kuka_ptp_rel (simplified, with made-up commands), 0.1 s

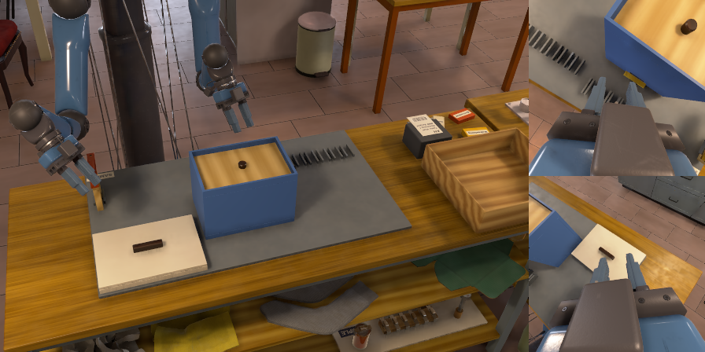R joints 34 27 109 43 -104 -42, 596 -387 261, 66 35 -67, 50 -87 4, 34. L joints -22 5 135 -18 -107 21, 491 119 190, 58 8 -81, 15 -99 1, 40. Torso joints 645. Base. Camera 1709 -607 1200, -63 42 -65, 54 84 2

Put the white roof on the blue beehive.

R: PTP_REL {A1 -1.27, A2 1.26, A3 -3.11, A4 0.54, A5 -0.49, A6 -2.84}
L: PTP_REL {A1 1.19, A2 -3.83, A3 1.01, A4 1.05, A5 2.56, A6 -0.06}
